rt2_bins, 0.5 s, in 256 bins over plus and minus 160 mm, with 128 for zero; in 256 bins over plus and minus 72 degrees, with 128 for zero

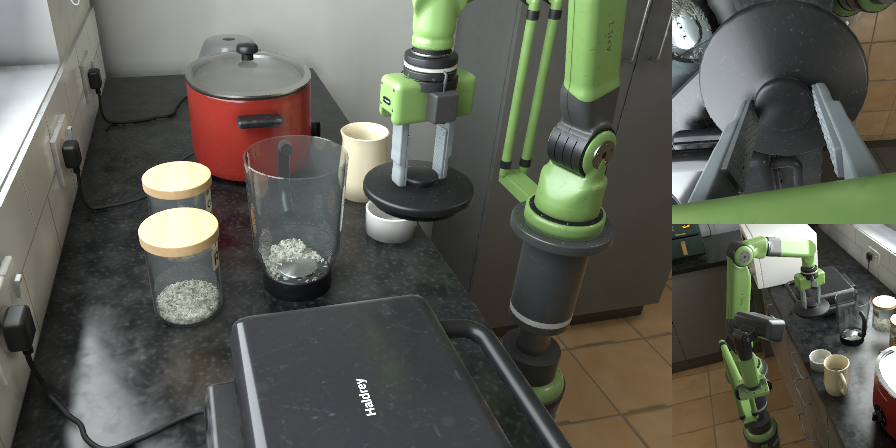R 314 104 184, 0 0 -100, -99 -17 0, 50. Camera 599 782 547, -21 -83 -52, -97 23 2

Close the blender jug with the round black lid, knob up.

0 179 110 179 128 128 128 157
